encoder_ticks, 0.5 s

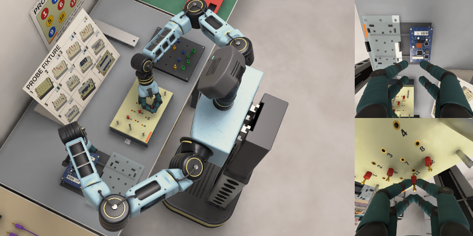R joints 71 36 -88 111 -80 72 26, 324 -9 89, -35 36 -86, -71 -70 0, 5, tips 18 -10 129, 19 11 130, -19 4 130, -19 -5 130. L joints 117 63 -119 106 -80 83 38, 461 300 179, 0 0 -100, 100 -2 0, 22, tips 19 19 131, 19 -19 131, -19 -19 131, -19 19 131. Torso joints 768. Base. Camera 11 568 1672, 12 -34 -93, -91 -42 4
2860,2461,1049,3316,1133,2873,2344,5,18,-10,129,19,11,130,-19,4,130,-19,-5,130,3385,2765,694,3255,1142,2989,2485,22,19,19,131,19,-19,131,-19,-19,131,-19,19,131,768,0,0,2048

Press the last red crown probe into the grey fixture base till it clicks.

2851,2461,1042,3311,1123,2865,2337,0,19,16,114,19,-29,97,-19,-35,95,-19,35,96,3385,2765,694,3255,1142,2989,2485,22,19,19,132,19,-19,131,-19,-19,131,-19,19,131,768,0,0,2048
